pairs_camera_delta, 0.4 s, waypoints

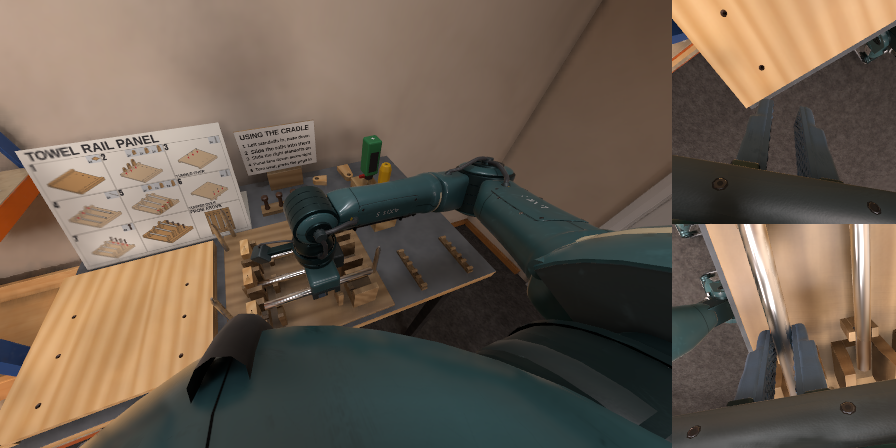R -33 127 459, 1 67 75, -34 -70 63, 15. L -481 226 282, 0 68 73, 90 31 -29, 20. Base. Head -20 48. Camera 527, 0 -67 -74

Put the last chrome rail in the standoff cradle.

R: position x=-3 y=+13 z=+14 rotation rx=+0.0 ry=+0.1 rz=+0.0 grip=-15 | L: position x=+0 y=+0 z=+0 | base forward=+0 left=+1 turn_left=+0.0
